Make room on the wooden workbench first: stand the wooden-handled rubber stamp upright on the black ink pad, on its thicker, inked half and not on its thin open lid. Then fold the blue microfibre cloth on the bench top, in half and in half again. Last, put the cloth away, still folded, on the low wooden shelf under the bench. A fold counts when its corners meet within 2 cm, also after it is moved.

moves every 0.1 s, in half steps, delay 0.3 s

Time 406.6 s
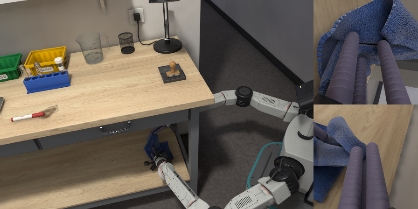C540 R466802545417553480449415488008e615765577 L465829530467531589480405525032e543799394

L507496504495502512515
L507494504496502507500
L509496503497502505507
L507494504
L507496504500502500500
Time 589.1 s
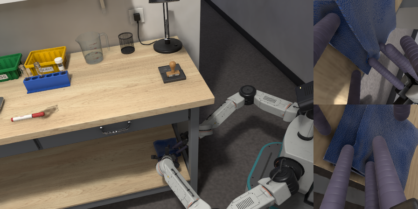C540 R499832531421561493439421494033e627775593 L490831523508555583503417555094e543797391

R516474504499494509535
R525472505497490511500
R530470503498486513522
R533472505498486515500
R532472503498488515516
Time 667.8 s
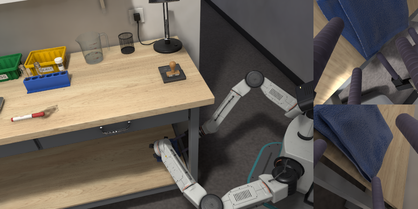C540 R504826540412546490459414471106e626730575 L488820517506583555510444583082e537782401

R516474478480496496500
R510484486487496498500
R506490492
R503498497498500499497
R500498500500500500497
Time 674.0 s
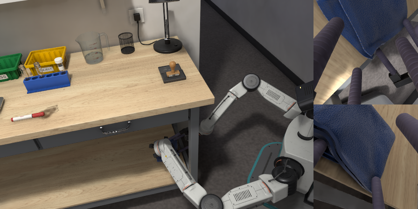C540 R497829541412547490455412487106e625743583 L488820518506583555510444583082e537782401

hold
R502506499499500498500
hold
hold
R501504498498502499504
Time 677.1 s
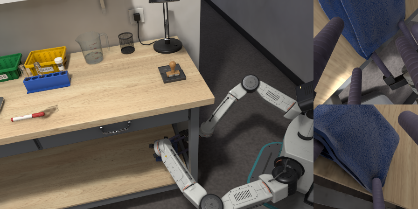C540 R496829538412547493454412494113e624744582 L488820517506583555510444583082e537782401

hold
R501500498498500501500
R503496497498500501496
R506494498500498500500
R511490501502496499493
R513488502506496500500
R517490501509496501500
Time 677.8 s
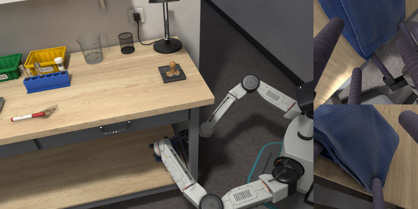C540 R497829538412546493454411494113e624743582 L488820518506583555510444583082e537782401

R519494500509494501500
R520492502511492503500
R519492500513492502500
R521492500511492503497
R522488496504492501500
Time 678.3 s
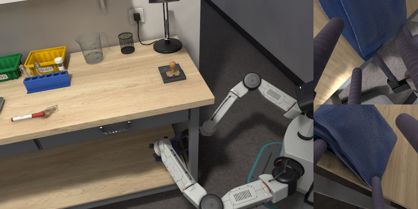C540 R500827538412547492455412487106e626740583 L488820517506583555510444583082e537782401

R522482491498492499500
R521474481487492498497
R522470477480494496497
R519472480480496496500
R512480486486496496500
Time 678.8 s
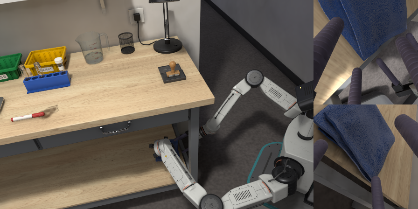C540 R506824537412546488457412478103e630737585 L488820518506583555510444583082e537782401

hold
R501494498
hold
hold
R502502501499500504496
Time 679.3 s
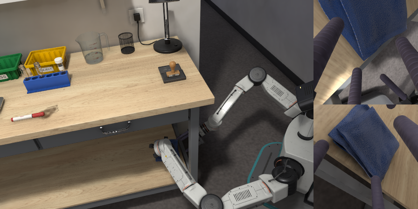C540 R510819533414547478455412488100e635736590 L488820517506583555510444583082e537782401

R503506503497500509483
R507512508495500516500
R510514512494500523466
R513518515494500527500
R513518515492500530487e532620549
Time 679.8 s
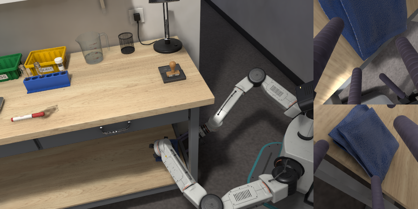C540 R510820533412543478459409490095e636740592 L488820517506583555510444583082e537782401

R510518514492500530500e524608530
R507518508493502531500e518602518 Le499504504
R504522505493504531489e513600509
R502520501492504534500e508606498
R499522498492504534492e507610489
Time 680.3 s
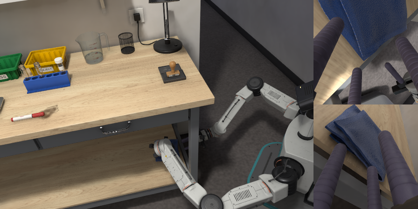C540 R513825537405519476482402495053e643768605 L488820517506583555510444583082e537782401

R500520500493504531500
R501516498493504525497
R501512498495502518500
R502504499497500511500
R502500499499500504500
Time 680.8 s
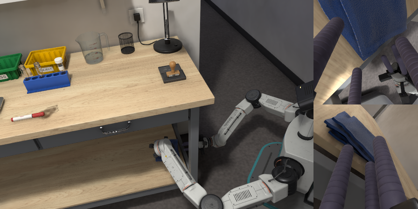C540 R513832537403489480510401502030e645794604 L488820518506583555510444583082e537783401

R500498500
hold
hold
L499500502504500499496
L497502503508498500490
L492508502515492500500
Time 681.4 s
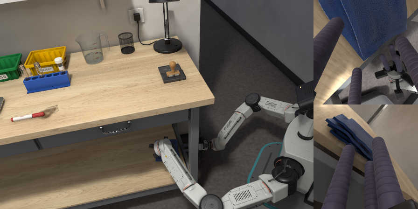C540 R513833537403483480517402504030e645800602 L488820517506583555510444583082e537783401

L487512504521488500485
L483518507525488501500
R500498500500500500503 L482518510529486499493
R498496501503502497500 L481516508529486499500
R496494501506504494512 L483516505527486500497
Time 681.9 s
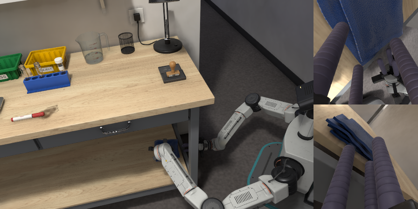C540 R513833537403483480517402504030e645800602 L486822518504577564505436577063e539786397

R493492504512506486500 L487516504521488500500
R491490505517506480511 L490518503515492500500
R489486505520508477500 L496514501509496501500
R489488503522508475511 L499514498
R489486505523508472500 L500512500
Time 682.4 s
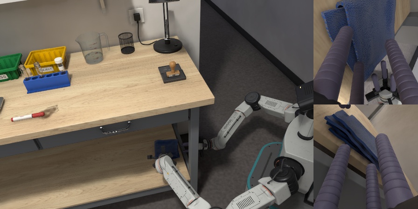C540 R512833537402489482511401498042e644796603 L481828520495559580496420559053e543793390

R490486507522508470510 L500512500
R490486507522510470500 L502512499
R490488507523510472511 L502512499
R490488507523510472500
R490488509523510472504
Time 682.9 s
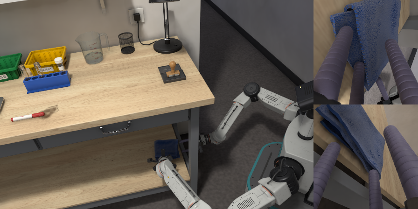C540 R509829539402516490487403478075e638774602 L480832520493556582496417556053e544795389

R494492508518508478500
R495498506512506484500
R492504502505506490500
R487502500501504496503
R485500498498504499500
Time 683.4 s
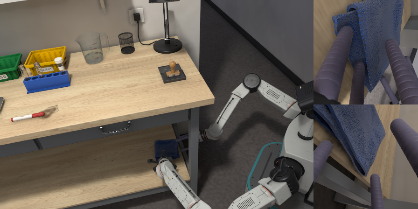C540 R506827541408539504463416461091e629748589 L480833520493556583496417556053e544795389

R485498498
R485498498498504501500
R487498500
R487496500498502501500
R487496500496502501500e493512498
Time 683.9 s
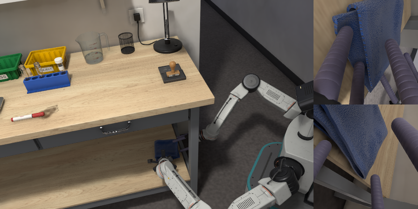C540 R502827541410543508457418461094e625745584 L480833520493556583496417556053e544795389

R492494500491502499500e500516508
R497494503485500498500e510516518
R501494504485500500500
R501496504489500499500
R499498502489500499500
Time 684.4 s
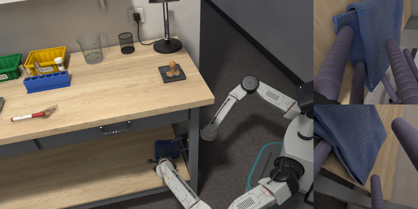C540 R499827541411544508456417465094e624747584 L480833520493556583496417556053e544795389

R499502502487502500497
R499504504483504499500
R499506502481504500500
R499508502483502499500
R499508504487502500500
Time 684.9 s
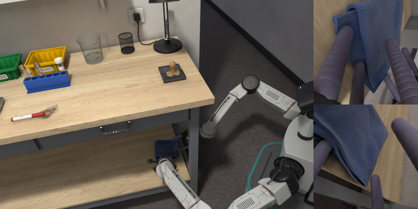C540 R498827542411545503455414476094e626750587 L480833520493556583496417556053e544796389

R499510504489500499500
R501512502489500499500
R501510502490500501500
R501510502492500500500
hold
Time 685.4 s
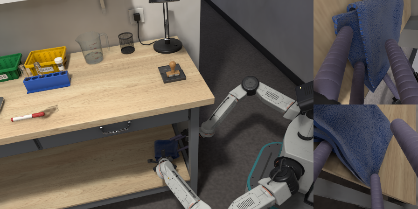C540 R498830543412547499454412490091e628755591 L480833520493556583496417556053e544796389

hold
hold
R501504498500500500505
R501504496500498500509
R501504496
R501504498
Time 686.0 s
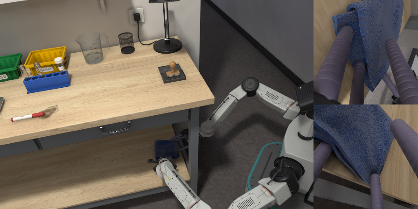C540 R498831543411546496454411494090e629758593 L480833520493556583496417556053e544796389

hold
R501504498
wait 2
R503504497496494499500
R506502498493492498500
R504498501484494496500
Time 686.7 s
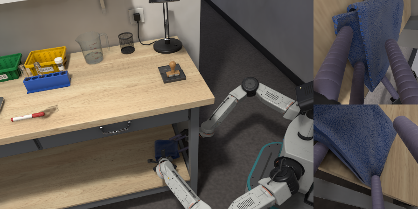C540 R498831542411546496454411493099e629758592 L480833520493556583496417556053e544796389

R502494501478496496500
R502494501480498498500
R502498499485498498500
hold
hold
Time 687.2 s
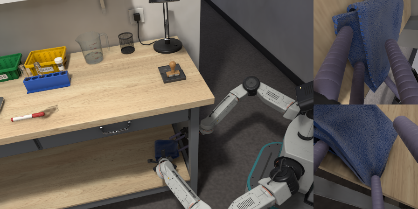C540 R498829543412547487453412500099e631759595 L480833520493556583496417556053e544796389

R501502498
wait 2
R500500494498500501509
R501500491500500500514
R501502489504500499500
R501502489508500500514
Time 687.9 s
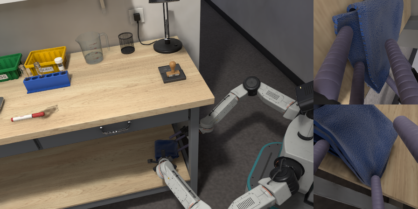C540 R498829543413546485453412504099e633760596 L480833520493556583496417556053e544796389

R500508494513500500500
R500510494515500502500
R503510495513500502500
R503508497509500501500
R501506498504500501500
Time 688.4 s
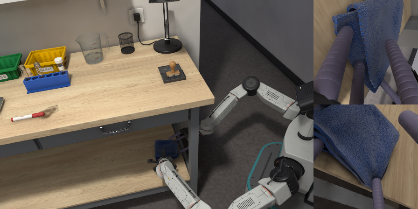C540 R498829540412547489454412497114e631758594 L480833520493556583496417556053e544796389

R501504498502500499500
hold
hold
R501500496513500500500
R502496493523500501493
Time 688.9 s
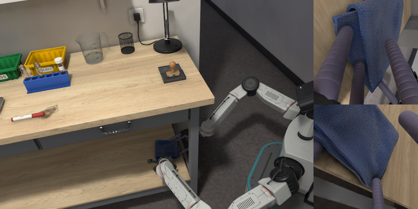C540 R498830540412546492455411491114e629757593 L480833520493556583496417556053e544796389

R503498491521500502500
R505504490513500500484
R506506492508500500500
R504504493506500500500
hold
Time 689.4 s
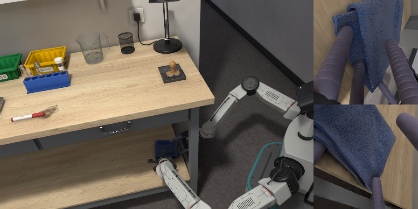C540 R499829538411546497455412481098e627753589 L480833520493556583496417556053e544796389

R503506495
R503510497493498498500
R502512499485498498500
R502514501482500497500
R502514501484500496500
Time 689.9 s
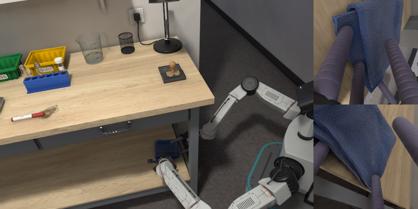C540 R499829537411546498456413480097e626752588 L480833520493556583496417556053e544796389

hold
R502508499498498499503
R501506498
R501506496499500498506
R501506496
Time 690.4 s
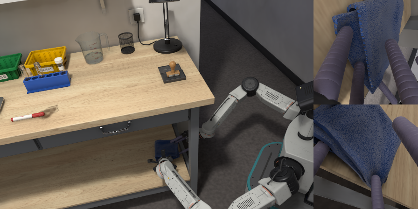C540 R499831538412546492455411491097e628757592 L480833520493556583496417556053e544796389

R501506496500500500505
hold
R503506495
R503506495501500498500
hold
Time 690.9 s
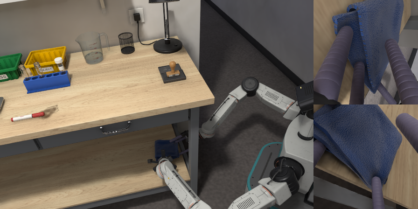C540 R499830537412546491455411491106e628757592 L480833520493556583496417556053e544796389

hold
R501506498
hold
R501506498500500500500
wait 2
R501506496500500500504
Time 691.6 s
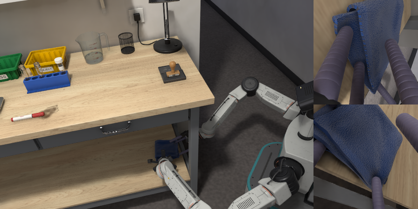C540 R499830537412546492454412491107e628757591 L480833520493556583496417556053e544796389

R500504494499500498508
hold
R501504496
hold
hold
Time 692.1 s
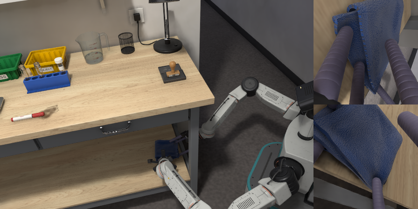C540 R499830536412546492454411492114e628757591 L480833520493556583496417556053e544796389

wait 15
R501504498498500499500
R503502497494500500500
R504498499494498500497
R506498500496498499493
R510496499502496499500
R513492500508494500500
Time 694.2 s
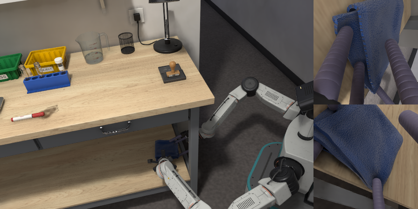C540 R499830536412546491454411494114e628757592 L480833520493556583496417556053e544796389

R515490502511492501500
R517492501511494503500
R518492503513494502500
R517488501513494502496
R516482497507494502500
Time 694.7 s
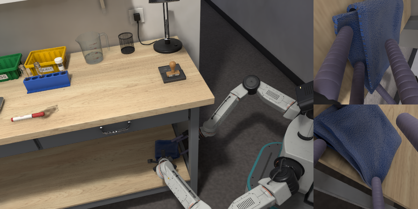C540 R502828537412547489455412487107e630754593 L480833520493556583496417556053e544796389

R517480488498494501494e514494510
R514470479489494497500e514492510
R514466471482494495500
R512470478482496497500
R509482487487496498500
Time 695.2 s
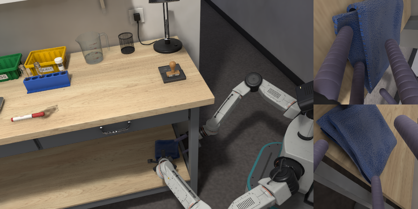C540 R506824535412546486457412480101e633751594 L480833520493556583496417556053e544796389

R503490491493498498500
hold
R500498500
hold
R502498501501500502494
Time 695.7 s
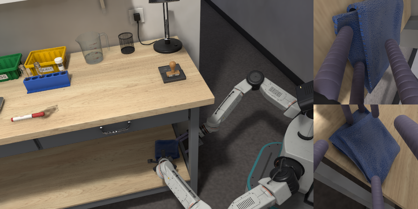C540 R508819530414547478455412489101e636748596 L480833520493556583496417556053e544795389

R503500503499500504500
R506504505498500507481
R510512512496500516500
R513516517494500523484e530604543
R515518523493500525500e540610542
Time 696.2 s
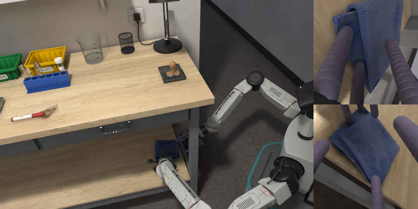C540 R508819531413545478456411489090e636750597 L480833520493556583496417556053e544795389

R517514520494500527500e542610533 Le501504502
R514516519494500527487e541612523
R510516512492500528500e535606512
R508518506492502530489e527604500
R504516501494504529500e520602490
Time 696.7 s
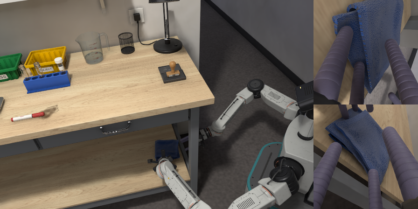C540 R512824535406525476476403494061e645773607 L480833520493556583496417556053e544796389

R501512496494504529500e516596483
R500512494494504527491e513596475
R500514494494504527500e513594469
R502512493493504525500
R503508495495502518500
